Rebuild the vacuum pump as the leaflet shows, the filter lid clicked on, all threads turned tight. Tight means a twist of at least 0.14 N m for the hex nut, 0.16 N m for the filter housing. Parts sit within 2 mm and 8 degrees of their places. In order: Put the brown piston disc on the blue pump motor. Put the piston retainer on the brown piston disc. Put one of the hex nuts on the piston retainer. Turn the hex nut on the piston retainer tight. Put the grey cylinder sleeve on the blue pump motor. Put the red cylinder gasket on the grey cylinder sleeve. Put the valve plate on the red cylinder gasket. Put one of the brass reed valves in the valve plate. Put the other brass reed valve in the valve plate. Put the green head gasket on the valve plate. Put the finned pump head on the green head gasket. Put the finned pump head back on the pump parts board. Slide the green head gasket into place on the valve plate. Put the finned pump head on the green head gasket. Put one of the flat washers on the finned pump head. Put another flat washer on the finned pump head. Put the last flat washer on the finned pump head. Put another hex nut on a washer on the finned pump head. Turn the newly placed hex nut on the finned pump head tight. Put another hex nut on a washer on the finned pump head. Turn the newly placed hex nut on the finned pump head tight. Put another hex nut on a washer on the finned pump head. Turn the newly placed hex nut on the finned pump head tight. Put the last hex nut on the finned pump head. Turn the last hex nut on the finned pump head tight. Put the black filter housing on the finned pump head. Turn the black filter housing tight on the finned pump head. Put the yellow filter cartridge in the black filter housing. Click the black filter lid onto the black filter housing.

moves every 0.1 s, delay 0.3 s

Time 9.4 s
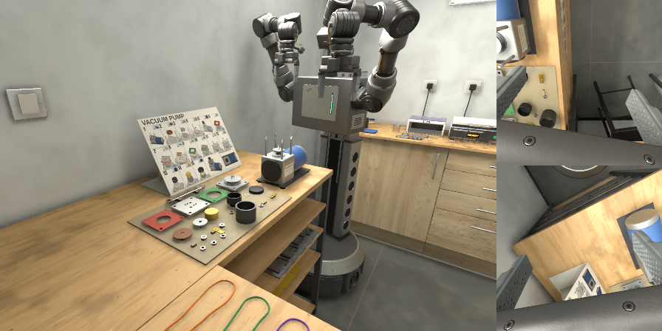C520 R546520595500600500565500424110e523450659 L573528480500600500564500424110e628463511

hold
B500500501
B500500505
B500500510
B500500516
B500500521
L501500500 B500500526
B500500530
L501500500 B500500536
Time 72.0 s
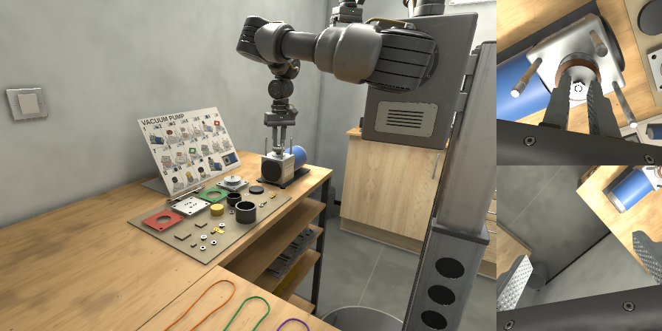C520 R595483544499600500409499459110e659423551 L531576510500600500403500475015e508485458

hold
L499500500500513500496
L499500500500536500500
L499500500500555500500
L500500500500563500500e506482501
L500500500500565500500
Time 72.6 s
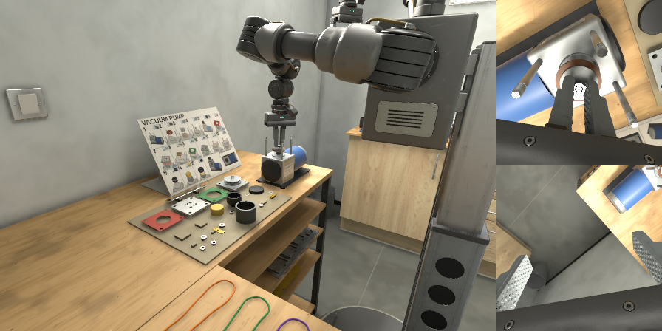C520 R595483544499600500409499459110e659422551 L531576510500600500401500486012e508484458

L500500500500565500500
L500500500500565500500
L500500500500564500500e510483503
L500500499500564500500
L500500499500565501500e507490502
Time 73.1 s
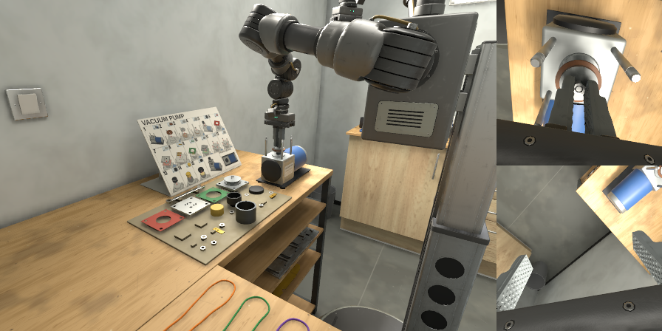C520 R595483544499600500409499459110e659422551 L531576510500600500439500580012e511477459

L500500499500564501500e501498500
L500500499500565500500
L500500499500564500500e500500500
L500500499500565500500e499500499
L500500498500565500500e498502499
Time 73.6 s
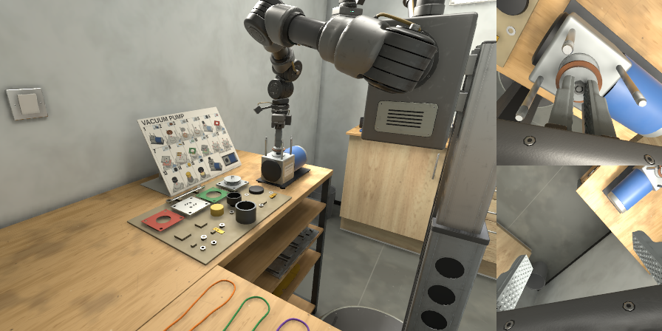C520 R595483544499600500409499459110e659422551 L531576510500600500542500591012e514472460

L500500498500565500500e499501500
L500500498500565500500e500500500
L500500498500564500500e500500500
L500500498500564500500e500501500
L499500498500564501500e500500500
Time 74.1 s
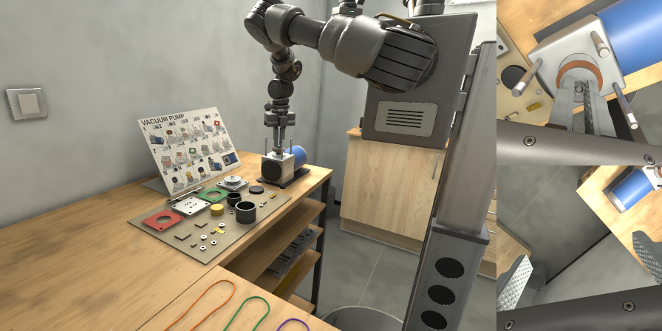C520 R595483544499600500409499459110e659422551 L531576511500600500600500504012e514472460

L499500498500564501500e499502500
L499500498500565501500e499501500
L499500499499565500500e500500500
L499500499499564500500
L499500499500551501500
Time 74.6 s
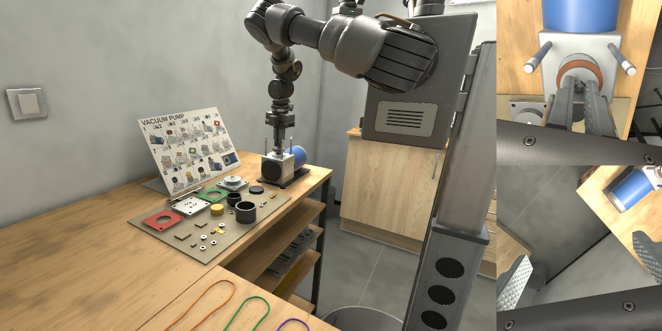C520 R595483544499600500409499459110e659422551 L531576510500600501550501413012e514473460

L499500499500529501500
hold
hold
hold
L499500499500499500510
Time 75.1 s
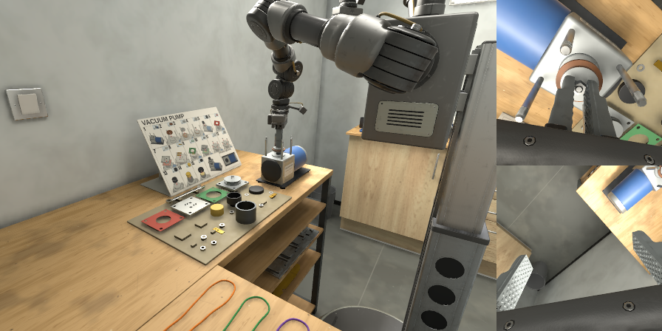C520 R595483544499600500409499459110e659422551 L531576510500600500473500404012e516470461

L499500499500499500507
hold
hold
L500500500500496500500
L500500500500476500500
L500500501500453500500
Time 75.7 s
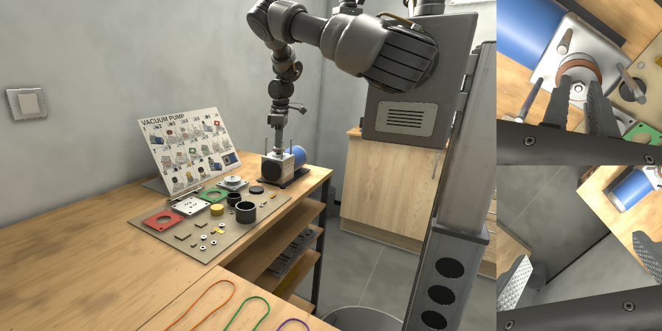C520 R595483544499600500409499459110e659422551 L531576510500600500473500404019e516470461

L500500500500439500500
L500500500500436500500
L500500499500435500500
L500500500500436500500
L500500500500436500500
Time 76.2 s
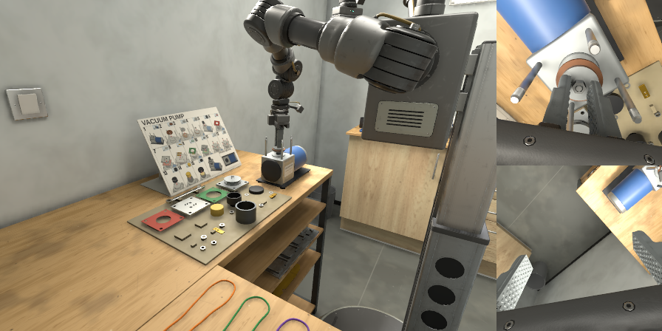C520 R595483544499600500409499459110e659422551 L531576510500600500534500406019e512476460

L500500500500436500500
L500500500500435500500
L500500500500435500500e497507499
L500500499500435500500e499501499
L500500500500436500500e501497500
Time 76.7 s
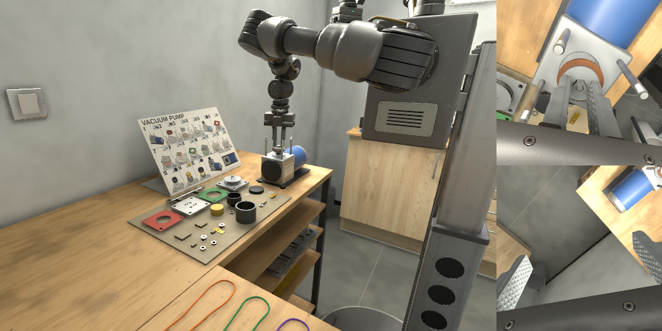C520 R595483544499600500409499459110e659422551 L531577510500600500599500487019e508484458

L500500500500435500500
L500499500500436500500e500500500
L500500499500435500500e500500500
L500500499500436500500e502495501
L501500500500435500500
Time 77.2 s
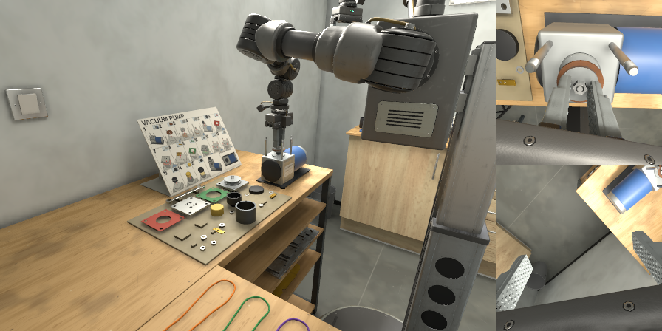C520 R595483544499600500409499459110e659423551 L531576510500600500557500582019e508485458

L500500500500435500500e500500500
L500500500500435500500e500500500
L499499500500436500500e501496500
L500500500500435500500e500500500
L500500500500435500500e500501500
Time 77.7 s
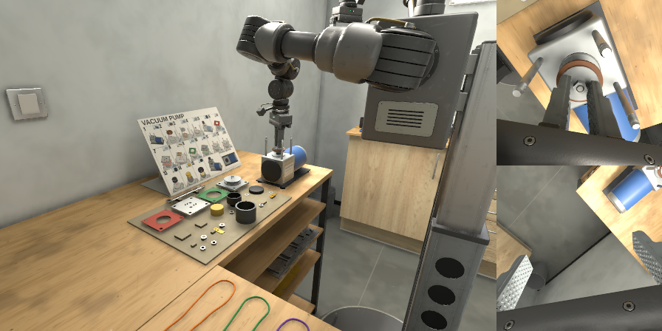C520 R595483544499600500409499459110e659422551 L531577510500600500454500589019e508484458

L500500500500436500500e500500500
L500500500500440500500e500500500
L500500500500460500500
L501500499500482500500
hold
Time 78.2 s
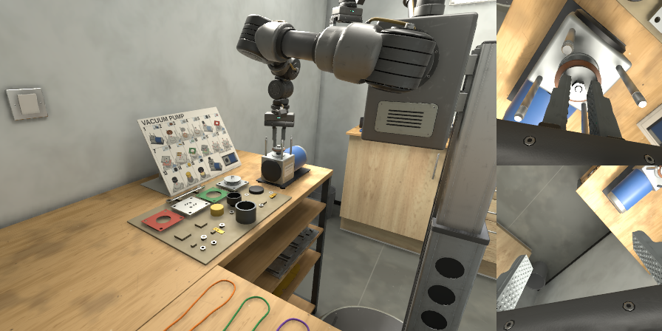C520 R595483544499600500409499459110e659422551 L531576510500600500400500500019e508484458

hold
hold
L500500500500500500489
hold
hold
hold
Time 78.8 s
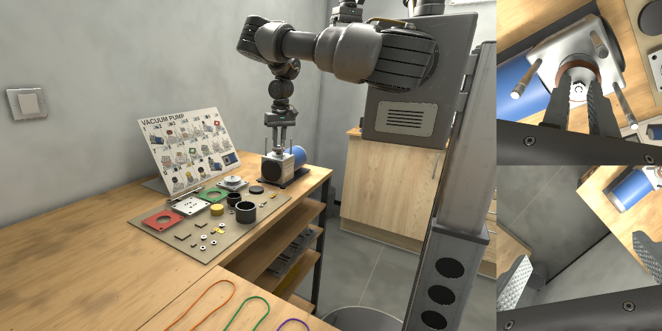C520 R595483544499600500409499459110e659422551 L531576510500600500403500475019e508485458

L499500500500513500500
L499500500500536500496
L499500500500555500500e505485501
L500500500500563500500
L500500500500565500500
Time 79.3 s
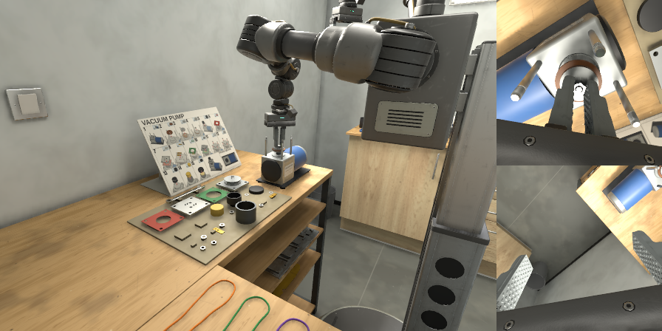C520 R595483544499600500409499459110e659422551 L531577510500600500400500495012e508484458

L500500500500565500500e509483503
L500500500500565500500
L500500499500565500500
L500500499500564501500e507492503
L500500499500565501500
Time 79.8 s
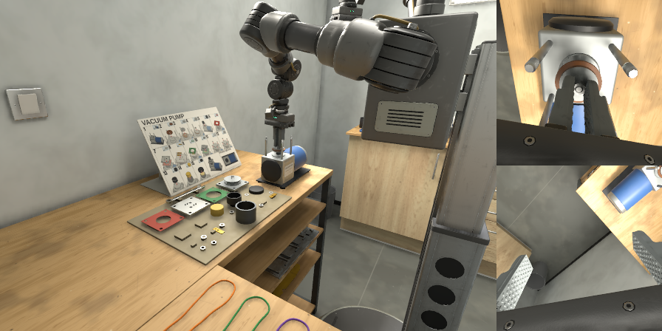C520 R595483544500600500409500459110e659422551 L531577510501600500448500586012e512476459

L500500499500564500500e502496500
L500500499500565500500e499502500
L500500499500564500500
L500500499500564500500e500500500
L500500498500564500500e499502500
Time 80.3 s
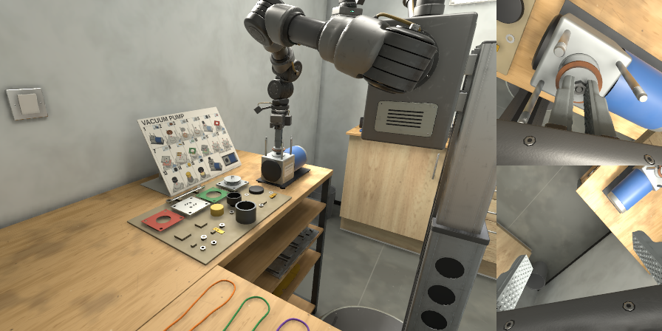C520 R595483544499600500409499459110e659422551 L531577510500600500552500585012e514473460

L500500498500565500500e499502500
L500500498500565500500e499501500
L500500498500564501500e500500500
L499500498500565501500e500501500
L499500498500565501500e500501500
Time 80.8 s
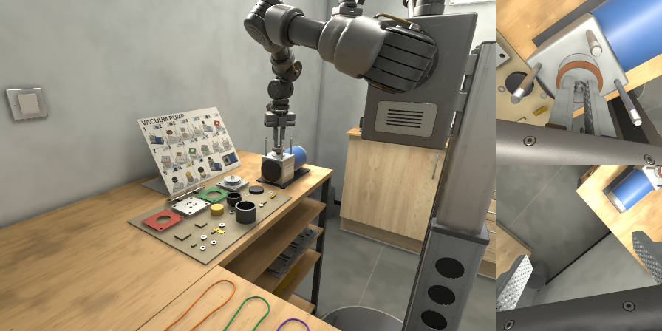C520 R595483544499600500409499459110e659422551 L531577511500600500599500483012e514473460

L499500498499565500500e501499501
L499500499499564500500e501500501
L499500499500565501500e500502501
L499500499500564501500e500500500
L499500499500552500500
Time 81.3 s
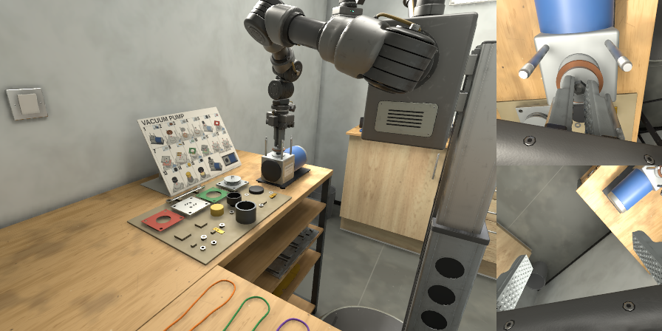C520 R595483544499600500409499459110e659422551 L531577510500600500540500408012e514473460

L499500499500528500500
hold
hold
hold
L499500499500500500510
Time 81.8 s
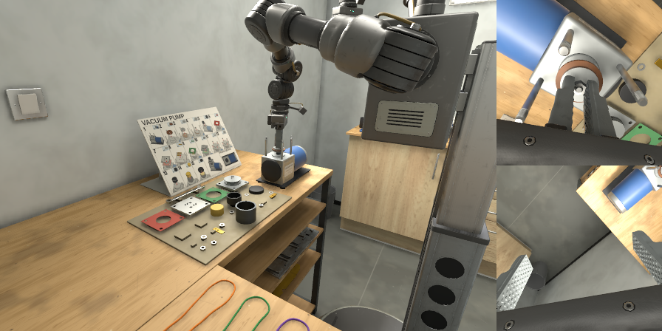C520 R595483544499600500409499459110e659422551 L531577510500600500473500404012e515472460

L499500499500500500507
hold
hold
L500500501500486500500
L500500501500463500500
L500500500500444500500
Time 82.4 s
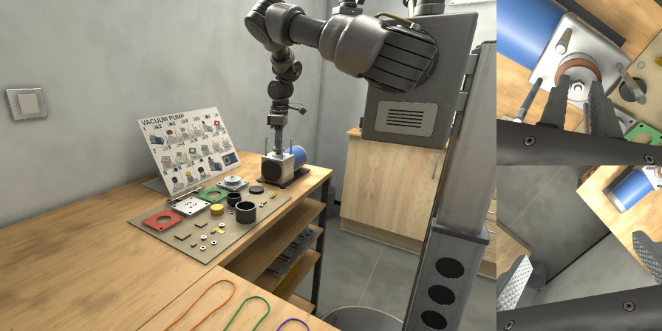C520 R595483544499600500409499459110e659422551 L531577510500600500473500404019e514472460

L500500499500437500500
L500500499500436500500
L500500500500435500500
L500500500500435500500
L500500500500435500500
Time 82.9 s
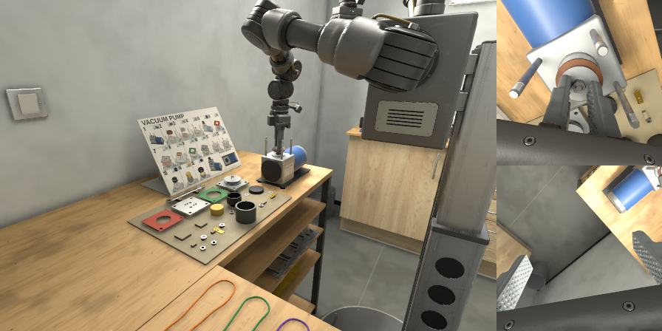C520 R595483544499600500409499459110e659422551 L531577510500600500544500410019e511478459

L500500500500436500500e496512499
L500500500500436500500e499504500
L500500499500436500500e500501500
L500499500500436500500e500500500
L500500500500436500500e500500500
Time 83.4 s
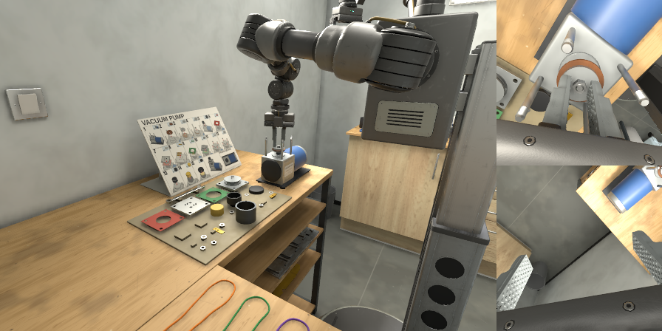C520 R595483544499600500409499459110e659422551 L531577510500600500600500498019e508485458

L500500500500435500500e500500500
L500500499500435500500e500500500
L500500499500435500500e500500500
L500500500500436500500e500499500
L500500500500435500500e500501500
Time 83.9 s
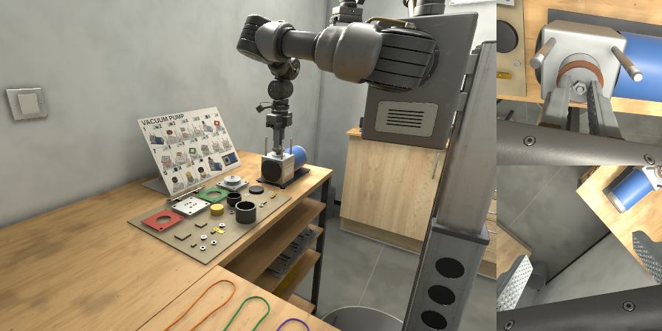C520 R595483544499600500409499459110e659423551 L531577510500600500548500588019e508485458

L500499500500436500500e500500500
L500500500500436500500e499501499
L500500500500436500500e500499500
L500500500500434500500e500501500
L500499500500435500500e500499500
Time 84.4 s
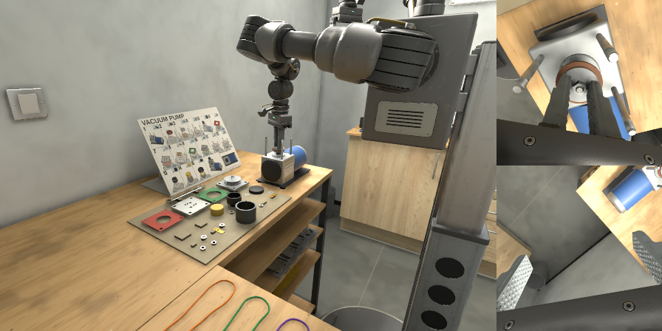C520 R595483544499600500409499459110e659422551 L531577510500600500445500583019e508485458

L501500500500435500500e499501499
L500500500500449500500
L500500500500472500500e499501499
hold
L500500499
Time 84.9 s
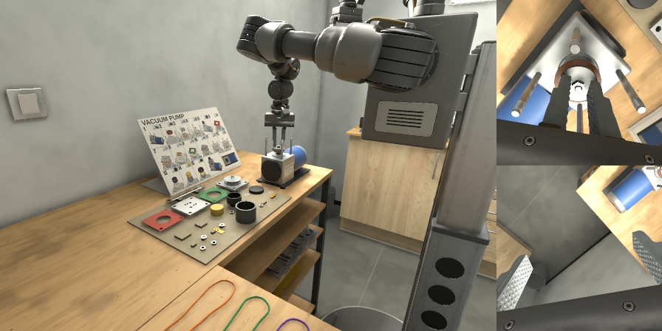C520 R595483544499600500409499459110e659423551 L531577510500600500400500490019e508485458

L501500499500500500500
hold
L500500500
L499500500500500500481
hold
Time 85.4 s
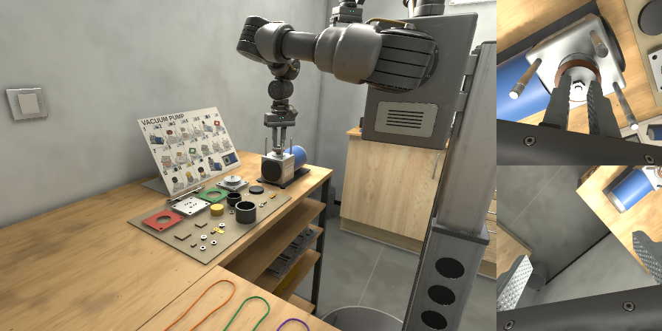C520 R595483544499600500409499459110e659423551 L531577510500600500403500475019e508485458

hold
hold
L499500500500504500500
L500500500500524500500
L500500499500546500500e504487501
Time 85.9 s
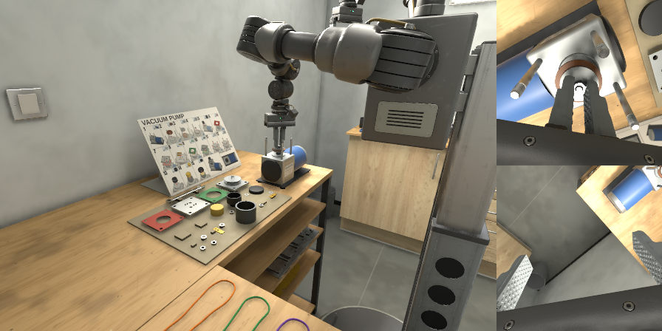C520 R595483544499600500409499459110e659423551 L531577510500600500403500475012e508485458

L500500499500560500500
L500500499500563500500
L500500499500562500500e508483502
L500500499500563500500
L500500499500563500500
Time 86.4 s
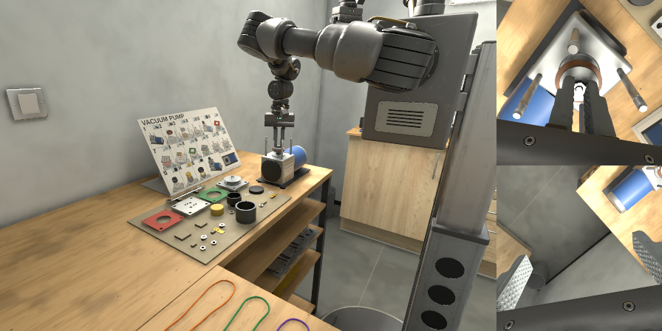C520 R595483544499600500409499459110e659422552 L531577510500600500406500535012e509480459

L500500499500564501500
L500500499500564501500e506491502
L500500499500563500500
L500500499500563500500e501498500
L500500499500563500500e498503499
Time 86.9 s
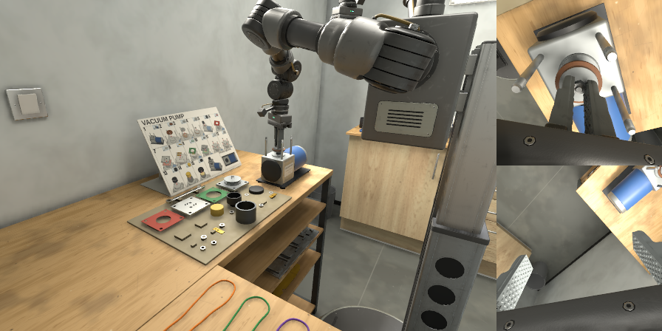C520 R595483544499600500409499459110e659422551 L531577510500600500485500599012e514474460

L500500499500563500500
L500500499500563500500e500500500
L500500499500563500500e499499499
L500500499500563500500e499501500
L500500499500563500500e498502499
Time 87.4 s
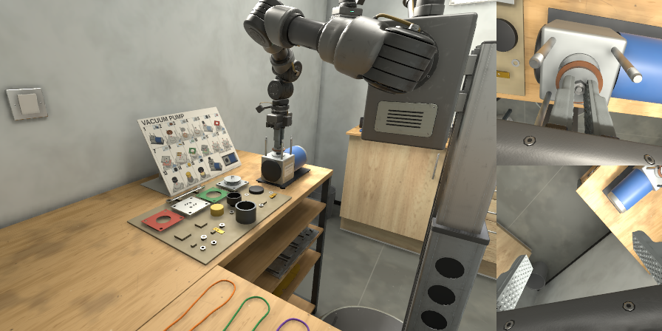C520 R595483544500600500409499459110e659423551 L531577510500600500579500561012e514473460

L499500499500561500500
L499500499500550500500e498502499
L499500499500537500500
L499500499500529500500
L499500499500525501500
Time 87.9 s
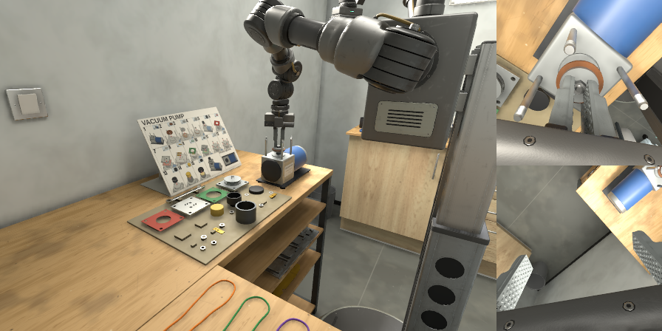C520 R595483544499600500409499459110e659422551 L531577510500600500593500462012e514473460

L499500499500516501500
hold
L499500499500502500500
hold
hold
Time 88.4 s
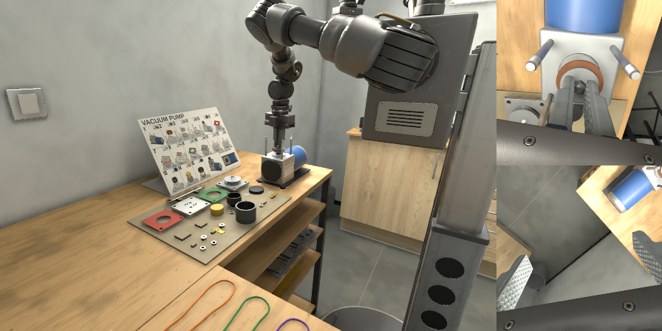C520 R595483544499600500409499459110e659422551 L531577510500600500571500429012e515472461

L499500499500501500510
L499500499500501500506
hold
hold
hold
hold
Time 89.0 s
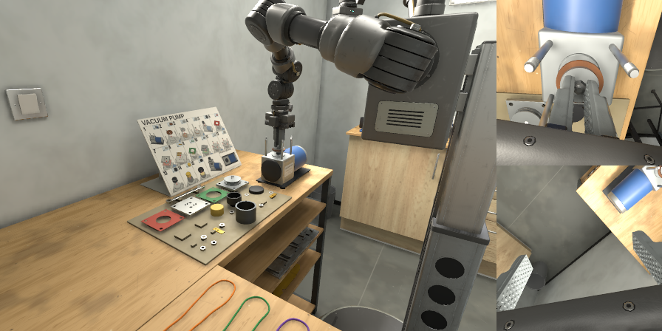C520 R595483544499600500409499459110e659422551 L531577510500600500570500428021e515472460

hold
hold
hold
L500492499
L500483499
L500472500
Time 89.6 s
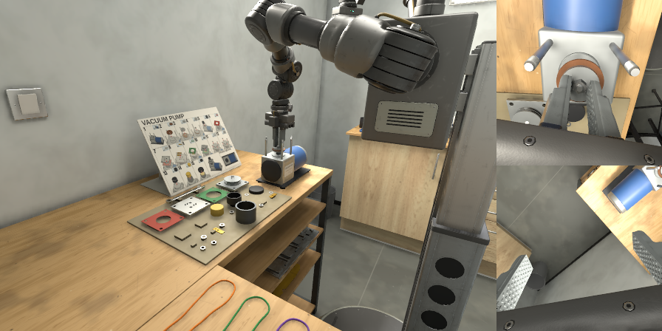C520 R595483544499600500409499459110e659422551 L531577510500600500569500428018e515472460

L499466497500500500540
L491466477500499500540
L482473455500499500540
L474489438500499500540
L471506432500499500536
